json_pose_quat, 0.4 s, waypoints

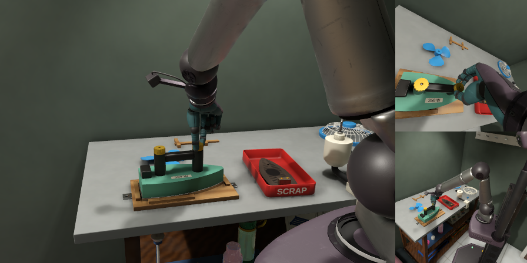R 523 5 128, 0 2 -100, 74 -67 -1, 17, tips 16 30 124, 24 62 125, 6 63 125, -10 43 56, -22 42 51. Base. Camera -133 435 426, 79 -52 -32, -54 -84 1
{"arm": {"position": [0.523, 0.005, 0.128], "rotation": [0.008, -0.914, -0.406, -0.005], "gripper": 0.017, "thumb": [0.016, 0.030, 0.124], "index": [0.024, 0.062, 0.125], "middle": [0.006, 0.063, 0.125], "ring": [-0.010, 0.043, 0.056], "little": [-0.022, 0.042, 0.051]}, "base": [0.000, 0.000, 0.000]}

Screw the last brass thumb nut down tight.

{"arm": {"position": [0.523, 0.004, 0.127], "rotation": [0.000, -0.995, 0.099, 0.000], "gripper": 0.003, "thumb": [0.017, 0.043, 0.120], "index": [0.023, 0.054, 0.123], "middle": [0.006, 0.056, 0.123], "ring": [-0.011, 0.042, 0.056], "little": [-0.022, 0.041, 0.052]}}
